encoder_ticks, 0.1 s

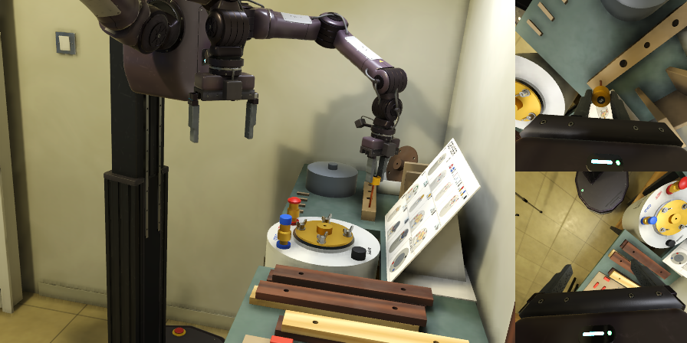R joints 162 66 -146 140 -81 24 -172, 323 -279 1158, 0 -1 -100, 58 82 -1, 110. L joints 89 48 -113 82 -66 6 94, 515 303 942, -2 -5 -100, 51 86 -5, 34. Torso joints 849. Base. Camera 833 -1193 1430, -40 86 -31, 90 44 6
3889,2799,385,3638,1128,2327,87,110,3065,2599,761,2984,1299,2112,3113,34,849,0,0,2048

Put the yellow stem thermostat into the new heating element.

3889,2799,385,3638,1127,2327,87,110,3065,2598,761,2983,1298,2113,3114,26,849,0,0,2048
